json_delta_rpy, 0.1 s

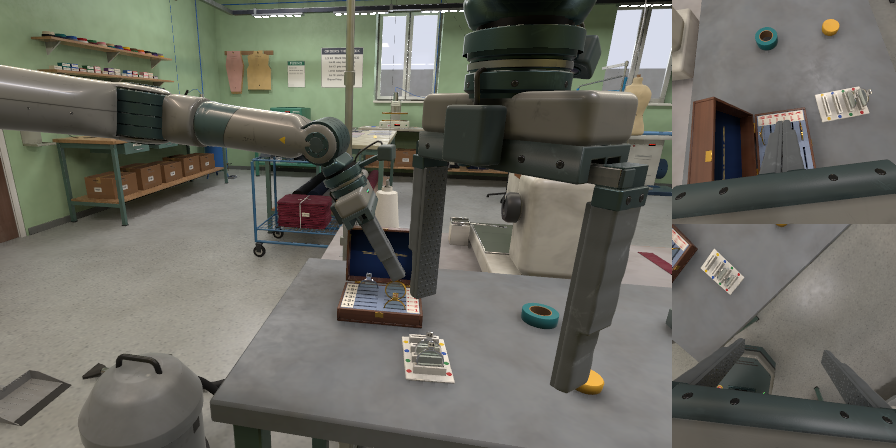R 666 -282 206, 0 0 -100, 0 -100 0, 128. L 839 46 81, 39 -31 -87, -62 -79 1, 0. Camera 431 -465 364, 47 84 -29, 87 -48 1

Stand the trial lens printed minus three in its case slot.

{"left": {"position": {"x": 0.2, "y": -0.3, "z": -2.2}, "rotation": {"roll": 0.0, "pitch": 0.0, "yaw": 0.2}}}
